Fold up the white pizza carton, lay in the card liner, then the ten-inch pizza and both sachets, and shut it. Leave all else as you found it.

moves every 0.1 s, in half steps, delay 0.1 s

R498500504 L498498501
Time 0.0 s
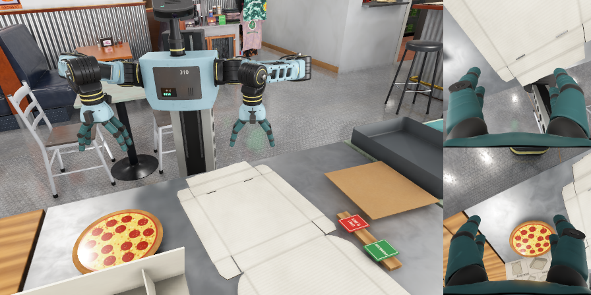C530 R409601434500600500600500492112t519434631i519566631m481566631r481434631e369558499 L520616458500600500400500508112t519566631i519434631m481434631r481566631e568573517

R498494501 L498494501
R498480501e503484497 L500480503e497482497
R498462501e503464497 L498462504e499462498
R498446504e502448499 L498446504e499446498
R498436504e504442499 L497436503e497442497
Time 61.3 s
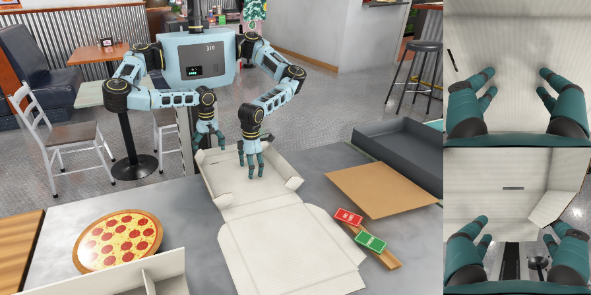C530 R481646501499600500405499470093t518446631i519555631m481554631r481446632e410578477 L521652471500600500530500404070t519543631i519457631m481457631r481543631e567588531

R540486467
R534492457
R524496452
R515502447i500498500
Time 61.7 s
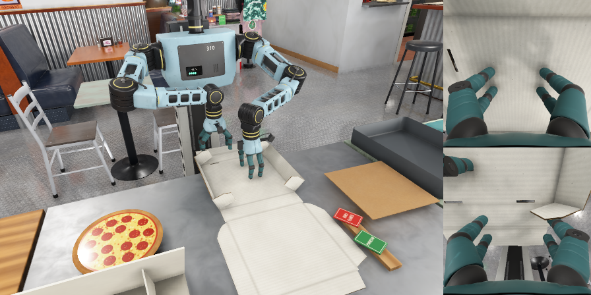C530 R488643496499600500405499470093t518446631i519555631m481554631r481446632e416577476 L521653471500600500530500404070t519543631i519457631m481457631r481543631e567588531

R506506447
R494510447
R486512451
R487510467
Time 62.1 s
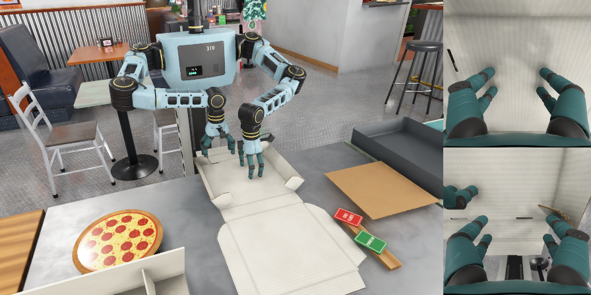C530 R490644487499600500405500470091t518446631i519553631m481554631r481446632e416577476 L521653471500600500530500404070t519543631i519457631m481457631r481543631e567588531

R492502485i500501500
R490476501
R485450510
R475436520505500496500i500502500 Lr500497500
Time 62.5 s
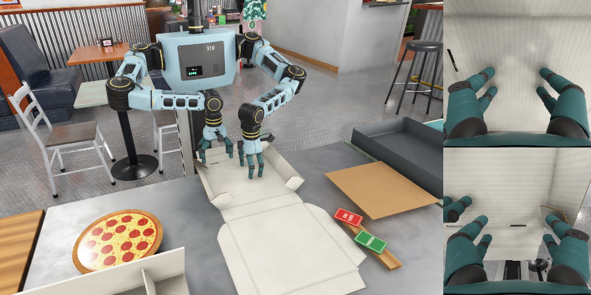C530 R488644484500600500405500470091t518446631i519553631m481554631r481446632e413576476 L521653471500600500530500404070t519543631i519457631m481457631r481543631e567588531

R467438529509502492500
R456452538517504483500
R449468548523506477500
R444484554530506474500 Lr500498501
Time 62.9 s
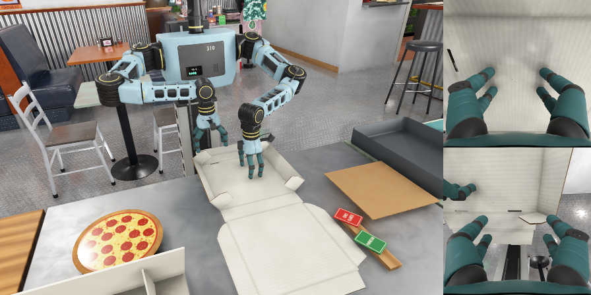C530 R483633488505600504404506471092t518446631i519554631m481554631r481446632e404572477 L521653471500600500530500404070t519543631i519457631m481457631r481543631e567588531

R444494560532506472500
R446508563533506471500
R451520562532508469500
R458536555532508469500
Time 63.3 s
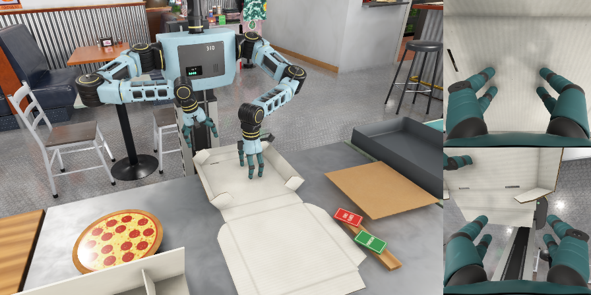C530 R473631498522595520406526477093t518446631i519555631m481554631r481446632e385574484 L521653471500600500530500404070t519543631i519457631m481457631r481543631e567588531

R468552549530508471500
R482566534530508471500
R493574519530506471500
R499568508530506471500 Lm500502500
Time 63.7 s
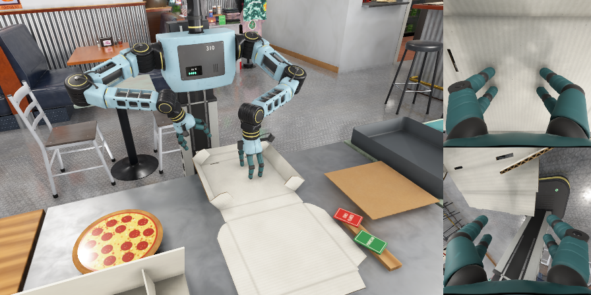C530 R468639507540585535412546488093t518446631i519555631m481554631r481446632e371577494 L521653471500600500530500404070t519543631i519457631m481457631r481543631e567589531

R508554503529508472500
R540532510520506480500e520526490
R570510519 Lt500496501
R565484520 Li500503501
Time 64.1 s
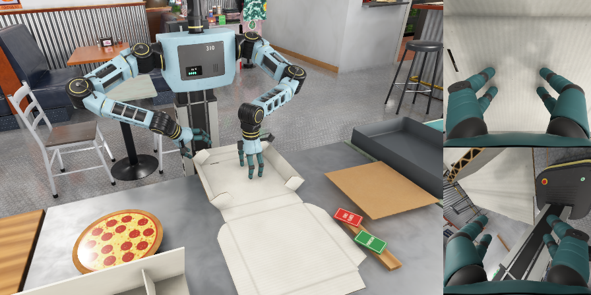C530 R470648509554570546421561500093t518446631i519555631m481555631r481446632e370582497 L520653471500600500530500404069t519543631i519458631m481458631r481543631e567588531

R539462511 Lm500501501
R517442498 Li500503501
R512432492i500492502
R512426484i500489503
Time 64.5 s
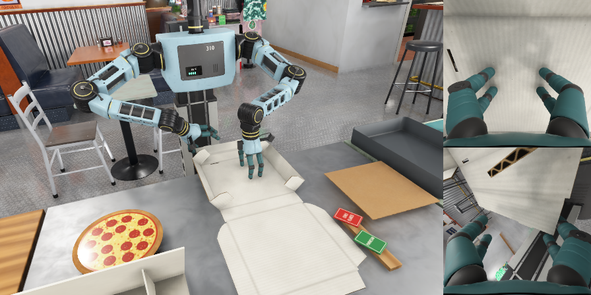C530 R477644511555569547421562501100t518446631i519563629m481554631r481446632e375583493 L521652471501600500529500404069t519542631i519457631m481457631r481543631e567588531

R514426474i500486503 Lt500498500
R518430463i500485503 Lr500498500
R518438457i500483504
R516458467i500482504
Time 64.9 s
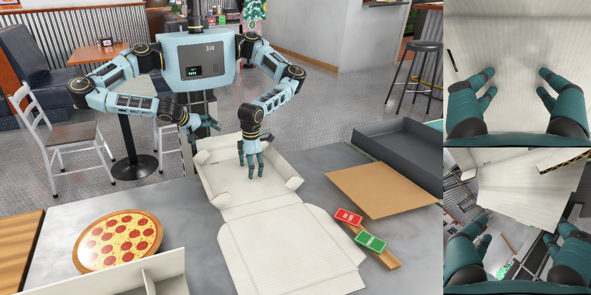C530 R479631507555569546421562501100t518446631i519562629m481554631r481446632e375579492 L521652471500600500529500404069t519542631i519457631m481457631r481543631e567588531

Ri500481504
Ri500481503
Ri500483502 Lt500499500
hold
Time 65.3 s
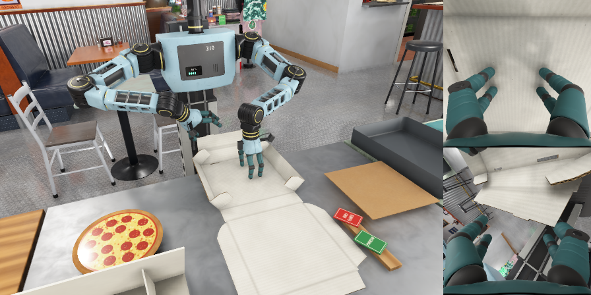C530 R480626503555569547421562502090t518446631i519552632m481554631r481446632e376578491 L521653471500600500529500404069t519542631i519457631m481457631r481543631e567588531

Ri500493501
Ri500497501
R506492489i500499501
R514480467i500501500
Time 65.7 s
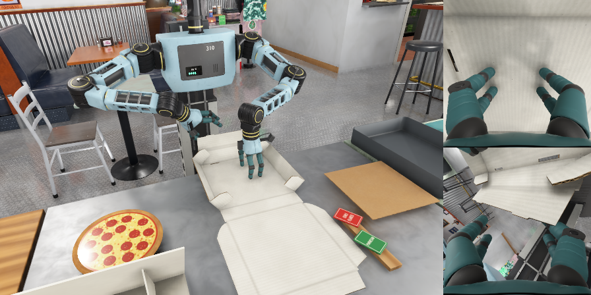C530 R480626503556569547422562502084t518446631i519546632m481554631r481446632e376578491 L521653471500600500529500404069t519542631i519457631m481457631r481543631e567588531

R519472446i500502500
R523474432i500502500
R521482439i500503500
R515490460i500503499
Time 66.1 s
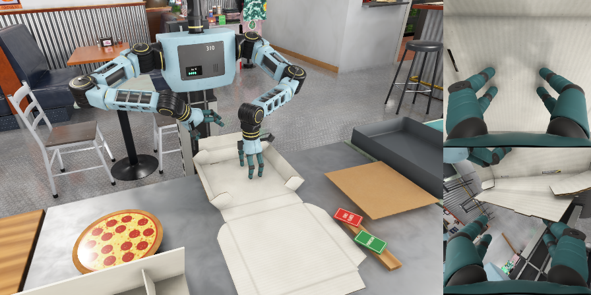C530 R483622496555569547422562502087t518446631i519549632m481554631r481446632e379578488 L521653471500600500529500404069t519543631i519457631m481457631r481543631e567588531

R501498492497496505500t500498500i500506499m500502500r500497499
R481508527491488514500i500506499
R467516550486480520500t500496500i500508499m500504500r500496500e497482497
R458524561484474524500i500508499r500497500 Lt500499501
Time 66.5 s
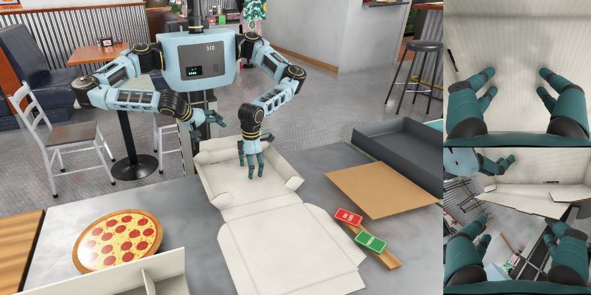C530 R483621493552571547420560499093t518444631i519554632m481556631r481445631e381577487 L521653471500600500529500404069t519543631i519457631m481457631r481543631e567588531

R455530561483472526500t500496500i500508499m500504500r500496500
R454536559481472527500 Lr500498501
R453544552481472527500t500497500i500503500m500503500r500496500 Li500502501m500501501
R455552545484472527500i500500501
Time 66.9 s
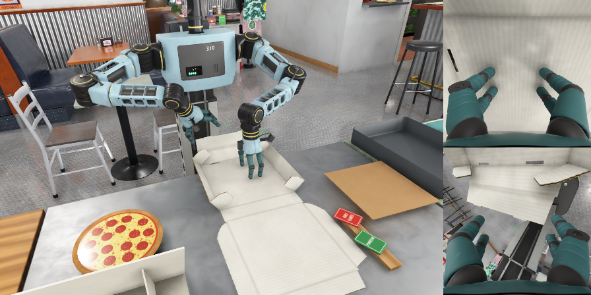C530 R475627503534582546414547480107t518440631i519563630m481560631r481440631e381575486 L520652471500600500529500404069t519543631i519457631m481457631r481543631e567589531

R458560534484470527500t500497500i500501501m500503500r500496500 L501518502t500499500i500502500m500501500r500498500
R461568526484472527500m500503500r500498500 L501504502
R469566516483472529500t500496500i500502500m500504500r500497500 L501490502500504500500t500498500i500504500m500504500r500496500
R481554509481472527500 L501474502500514500500t500493500i500511500m500511500r500490500
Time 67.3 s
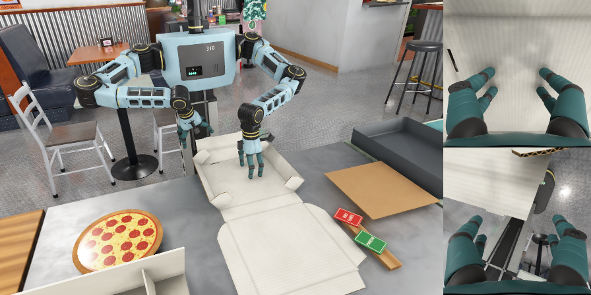C530 R467637510513590541413530462112t518437631i519564631m481563631r481436631e385577485 L520652471500600500529500404069t519542631i519457631m481457631r481543631e567589531

R493538504483476523500 L501458504500524500500t500489499i500518498m500518498r500483498
L502452506500534500500t500501500i500498500m500498500r500501500
L505454506500540500500t500504500i500493500m500493500
R500502503498498501500 L507456505500544500500
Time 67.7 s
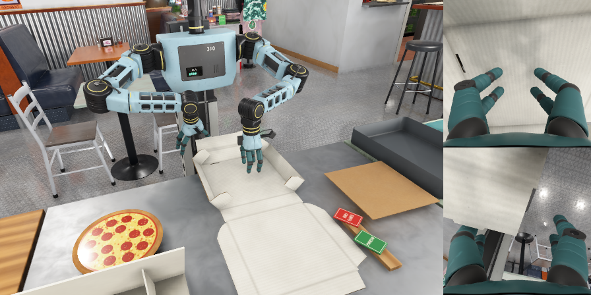C530 R464645510495594533416514448112t518434631i519566631m481566631r481434631e393579481 L521647471500600500518500402049t519535631i519469631m481469630r481532631e569586531

L514460507500544500500t500501500i500496500m500496500r500503500
L522464507500544500500m500499500r500501500
L529470512500544500500t500499500i500501500m500501500
L535474512500544500500
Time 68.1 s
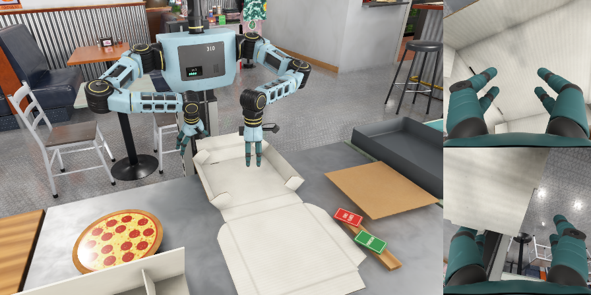C530 R464645511494594533416513447112t518434631i519566631m481566631r481434631e394579481 L523640472500600500491500400063t519540631i519461631m481460631r481539631e571582532

L537480515500544500500t500498500i500503500m500504500r500497500
L540484515502544499500t500494499i500509499m500509499r500491499
L542488514502544499500t500498500i500503500m500503500r500497500
L542490514500544500500t500501500i500499500m500498500r500501500
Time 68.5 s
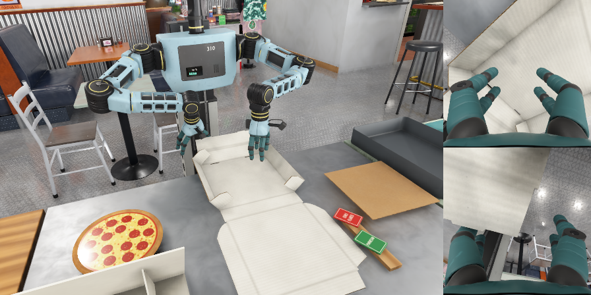C530 R464645511494594533416513447112t518434631i519566631m481566631r481434631e394579481 L529636474500600499465499406057t519537631i519464631m481464631r481537631e576579535

L542490514501544502500t500502500m500497500r500503500
L540488515500544500500i500498500m500498500
L540488515500544500500t500499500r500499500
L540490515500544500500r500499500
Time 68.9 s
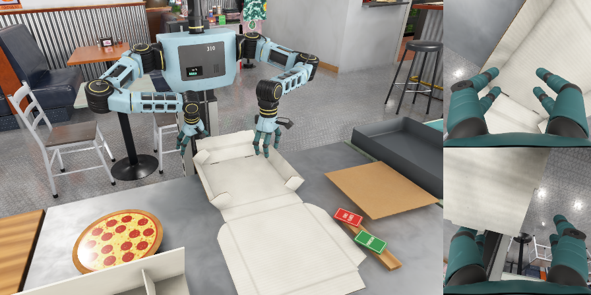C530 R464645511494594533416513447112t518434631i519566631m481566631r481434631e394579481 L537634476500600500441500419058t519537631i519463631m481463631r481537631e580577539

L542492514500544500500t500498500i500503500m500504500r500497500
L542496514502544499500t500499500i500501500m500501500r500499500
L537506512502544499500t500498500i500503500m500503500r500497500
L528520510500544500500t500499500i500501500m500500501r500499500
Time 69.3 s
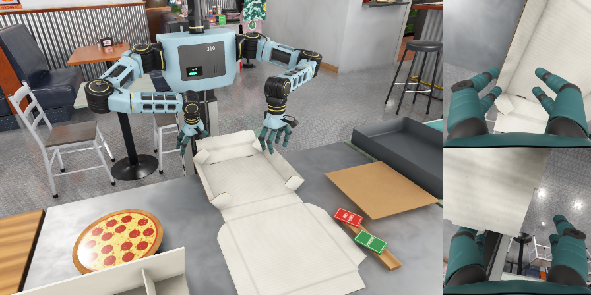C530 R464645511494594533416513447112t518434631i519566631m481566631r481434631e394579481 L544633479500600500422500438055t519536631i519465631m481465631r481535631e584576544

L517528507500542500500t500498500i500503500m500503500r500497500
L507528505500542500500t500499500i500501500m500501500r500499500
L501522504500536500500m500500499r500501500
L500512503500524500500i500499500m500499500r500501500
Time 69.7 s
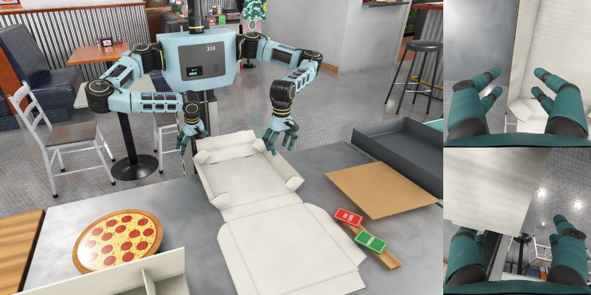C530 R464645511494594533416513447112t518434631i519566631m481566631r481434631e394579481 L548637480500600500408500460051t519534631i519466631m481467631r481533631e586577546

hold
hold
hold
hold
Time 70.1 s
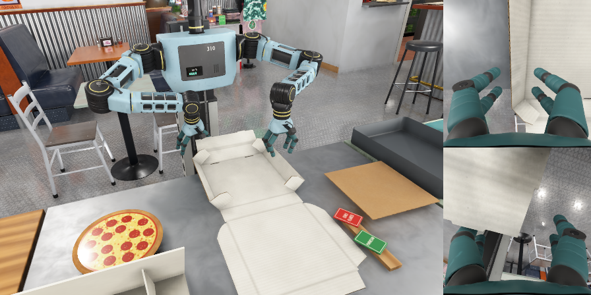C530 R464645511494594533416513447112t518434631i519566631m481566631r481434631e394579481 L548638480500600500405500470052t519534631i519466631m481466631r481534631e586577546

hold
hold
R497498503 L496498501
hold
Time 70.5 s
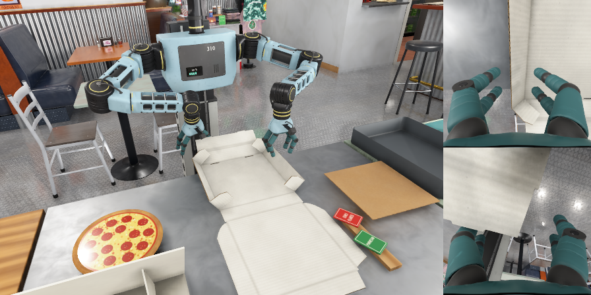C530 R464645511494594533416513447112t518434631i519566631m481566631r481434631e394579481 L548638480500600500405500470052t519534631i519466631m481466631r481534631e586577546

hold
R498500504
hold
hold
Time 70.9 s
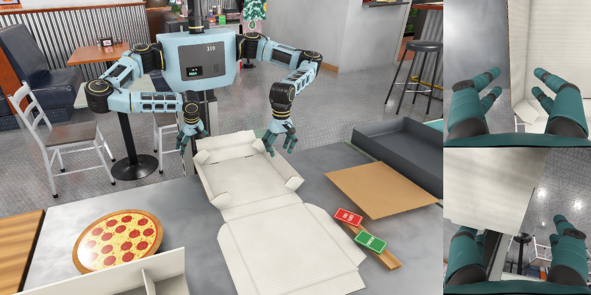C530 R464645511494594533416513447112t518434631i519566631m481566631r481434631e393579481 L547638480500600500405500470052t519534631i519466631m481466631r481534631e585577546

L500522503
L500544503t500499500i500502500m500502500r500498500
L500560503i500501500m500501500r500499500
L501560502499500498500
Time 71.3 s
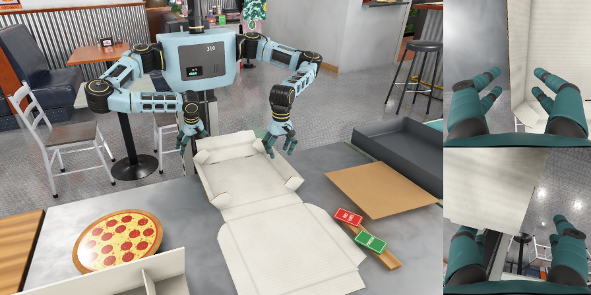C530 R464645511494594533416513447112t518434631i519566631m481566631r481434631e393579481 L547641480500600501405500470052t519534631i519466631m481466631r481534631e585578546

L498542501t500494499i500508499m500508499r500492499
L494520500499500496500t500495500i500505500m500505500r500495500
L492504499500500494500t500499500i500502500m500502500r500498500
L492498499500500494500t500492499i500511498m500512498r500488498
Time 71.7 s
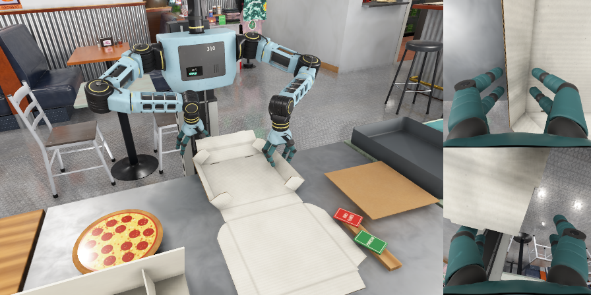C530 R464645511494594533416513447112t518434631i519566631m481566631r481434631e393579481 L547650480501600500405501470042t519529630i519471631m481471631r481529631e584581546

L492496499502500493500t500496500i500503500m500504500r500497500
L492496499502500493500t500493499i500510498m500510498r500490498
L492496499502500490500t500498501i500502501m500501501r500499501
L490494498504500489500t500496500i500507499m500507499r500493499
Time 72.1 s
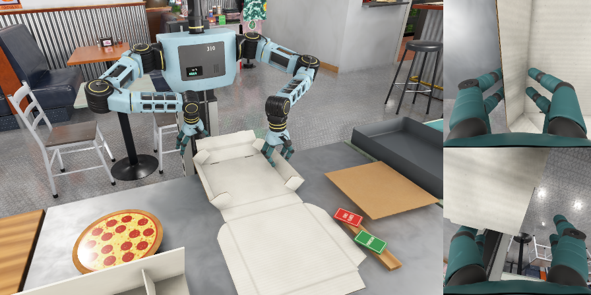C530 R464645511494594533416513447112t518434631i519566631m481566631r481434631e393579481 L546649479505600501405505470031t519524630i519477630m481477630r481523630e582581543

L490494498505500485500t500489497i500517495m500517494r500483494
L490494498504500483500t500487495i500520492m500521492r500479492
L492494499505500482500t500484492i500525487m500525487r500475487
L490494501504500483500t500490495i500517491m500517491r500481490
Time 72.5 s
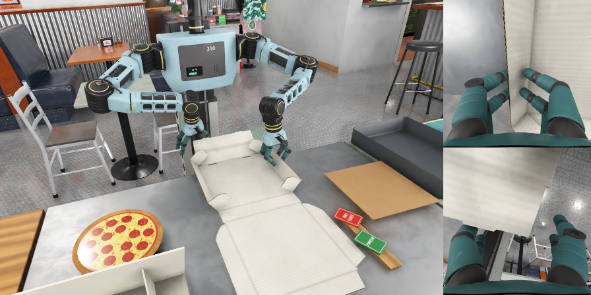C530 R464645511494594533416513447112t518434631i519566631m481566631r481434631e393579481 L545649479512599504405513470008t519514628i519490627m481490627r481510627e580581540

L490494501504500483500t500491496i500519489m500520488r500477486
L492494499505500482500m500518489
L492494499505502482500i500517490r500477486
L490494498505502485500
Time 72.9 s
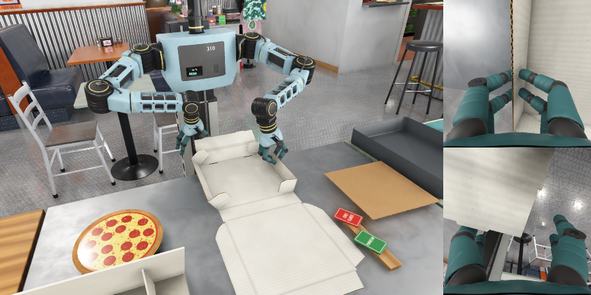C530 R464645511494594533416513447112t518434631i519566631m481566631r481434631e393579481 L543648479522597507407523471000t519510626i519494625m481494625r481509627e576580536

L492496499504500489500
L494500500
L497502503
R502500496 L497502503
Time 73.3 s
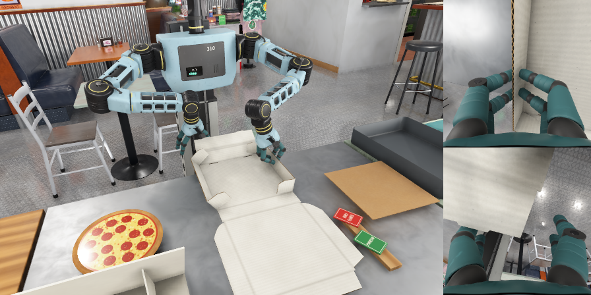C530 R464645511494594533416513447112t518434631i519566631m481566631r481434631e393579481 L542647478529595509409530471000t519510626i519494625m481494625r481509627e573580532

R507500475500498497500
R514500453500496494500e505490496 L498500501
R512498447500494484500
R507496457499496477500 Lm500516490r500477485
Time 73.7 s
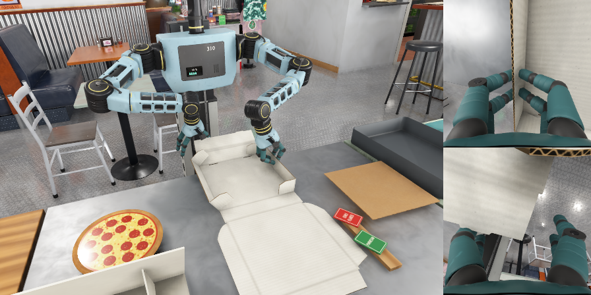C530 R465645508495594533417514445112t518434631i519566631m481566631r481434631e393578481 L542647478529595509409531471000t519509625i519494625m481495625r481509627e572580532

R501494465496496471500t501501500 Lt500494497
R499494469495498470500 Li500518489r500476485
R496494469495498467500 Lm500515491r500475484
R496492469495498464500
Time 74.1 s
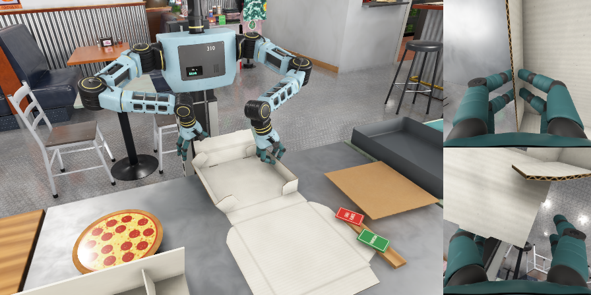C530 R466644500509595531423526442112t519433631i519566631m481566631r481434631e386577484 L542648478529595509409531470000t519508625i519493626m481495625r481510627e572580532

R496492469495498464500
R498492470494500466500t500501501
R499494469492500464500
R501494470492500464500 Lt500495498
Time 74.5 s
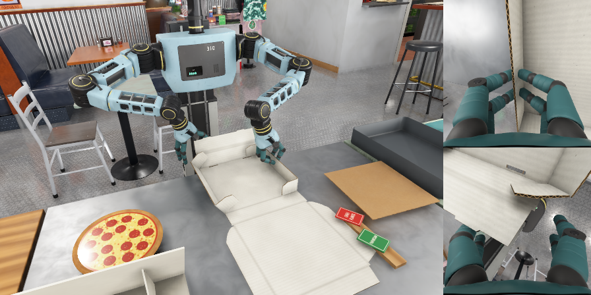C530 R466643495528592529430540440112t519434631i519566631m481566631r481434631e377576489 L542648478529595509410530470000t519508625i519493626m481495625r481510627e572580532

R502496469492500464500
R506496471492502470500
R524494485491502484500 Lm500515492
R545490500492502499500t500501500
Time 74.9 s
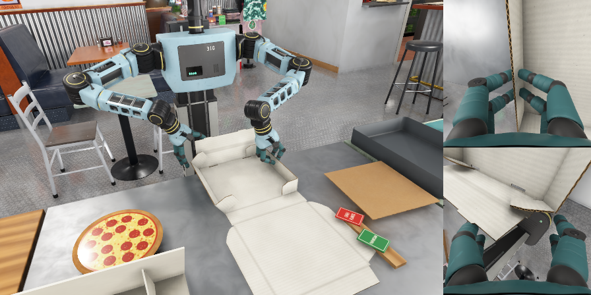C530 R467642489546585525440551438112t519434631i519566631m481566631r481434631e370575495 L542647478529595509410530470000t519508625i519493626m481495625r481510627e572580532

R563488514492504512500 Lr500475483
R568486517493508519500
R557488511495518518500
R541490498496528514500t500499499e546498468
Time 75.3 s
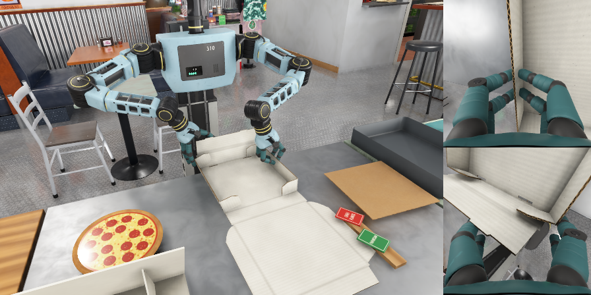C530 R476640490544588520437546437112t519435631i519568630m481566631r481434631e377577489 L542647478529595509410531470000t519508625i519493626m481495625r481510627e572580532

R527494492499530508500i500495502 Lm500515491
R518496490504526505500i500493503
R510498494504518502500
Ri500491504
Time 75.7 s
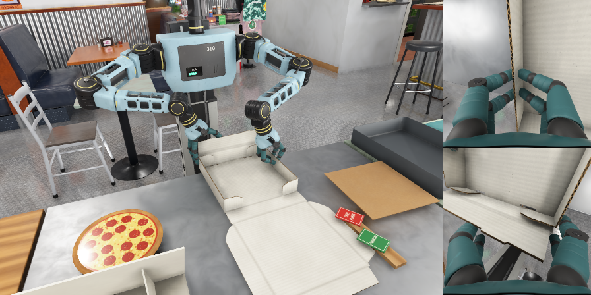C530 R481640488540591513425541448112t519434631i519571629m481566631r481434631e384577485 L542648478529595509410531470000t519508625i519493626m481495625r481510627e573580532

Ri500490504 Lr500475483
Ri500489504
Ri500489504
Rt500499500
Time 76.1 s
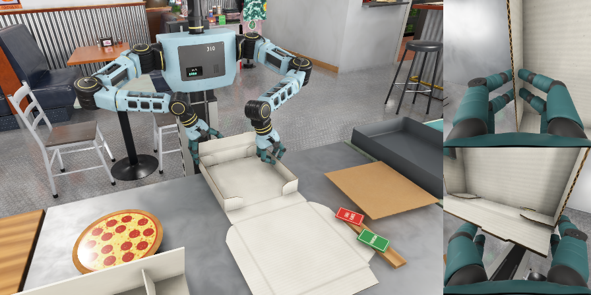C530 R482639488540591512422541452112t518434631i519570630m481566631r481434631e384577485 L542647478529595509410531470000t519508625i519493626m481495625r481510627e573580532

Ri500489504
R504498499501502502500t500500501i500488504 Li500518488
R509498495505510503500i500488505
R512500492505516506500
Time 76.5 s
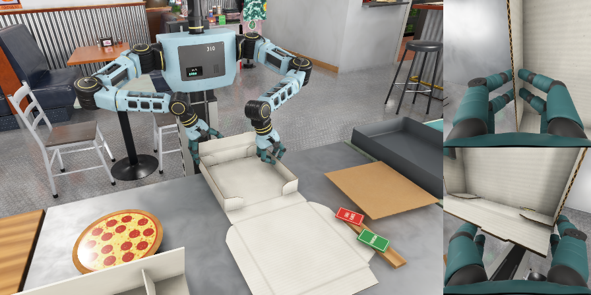C530 R482639488540591512422541453112t518433631i519568630m481566631r481434631e384577485 L542647478529595509410531470000t519508625i519493626m481495625r481510627e573580532

R515502490505518509500
R515504490504516510500t501500500i500487504
R515506490504516510500
R512508489502514511500t502501500
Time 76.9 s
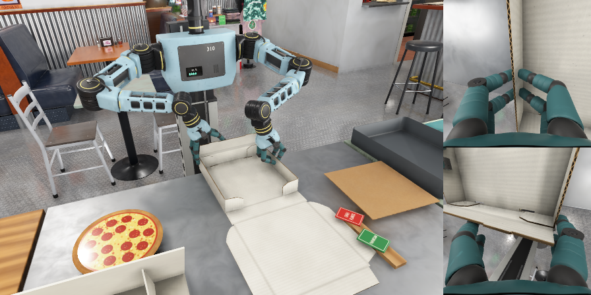C530 R483640486537592512416539462112t517433631i519568631m481566631r481434631e387577483 L543648478530595509410531470000t519508625i519493626m481495625r481509627e573580532

R512510492501510513500i500487504 Li500519488r500475483
R512514492499508514500t503502501i500487504 Lt500496498
R513516494498506515500i500487504
R511518498496504514500t503503501
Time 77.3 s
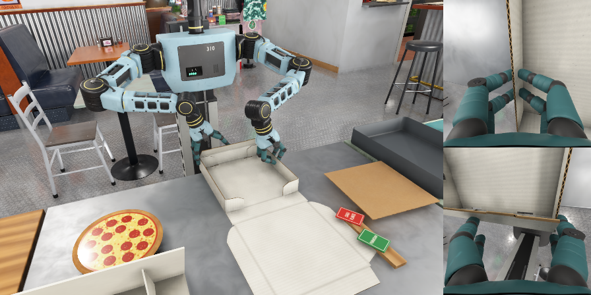C530 R484641485532594510412534468112t518432630i519567631m481566631r481434631e391578482 L543648478530595509410531470000t519508625i519493626m481495625r481509627e573580532

R510518502496502514500
R508518503496500514500t502503501
R507520505498498513500t501503501
R505518506498498510500 L494498502t500498499i500510495m500508496r500486492
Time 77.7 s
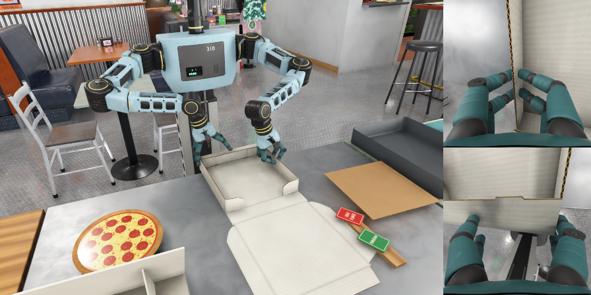C530 R485643484526596507409527469112t520433631i519567631m481566631r481434631e395578480 L543648478530595509410531470000t519508625i519493626m481495625r481509627e573580532

Rt499503501i500486504 L494496502t500501500i500500501m500501500r500501500
L494492502t500502500i500498500m500498500r500502500
L497490503t500504501i500497500m500497500r500504501
Rt498504502 L498482501t500509503i500492501m500490502r500509502
